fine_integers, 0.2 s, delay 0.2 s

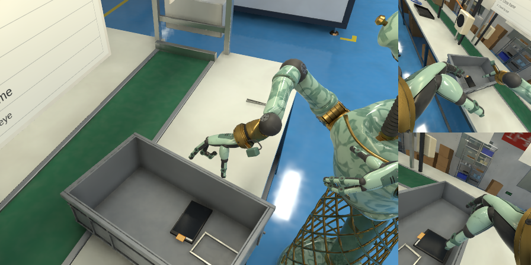R 525 -129 232, 43 12 -90, 60 -78 18, 61, tips 13 -11 103, 13 89 104, 5 36 62. L 301 81 353, 22 -91 -36, -88 -35 33, 81, tips 13 10 103, 18 -89 104, 3 -89 105. Camera 779 413 908, -29 -67 -68, -92 39 0
52501,-12880,23242,28474,10257,7012,6056,1258,-1057,10322,1298,8876,10353,517,3641,6191,30051,8114,35342,18240,-9619,9415,8060,1268,1026,10333,1784,-8897,10429,343,-8945,10527

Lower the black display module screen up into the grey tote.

done
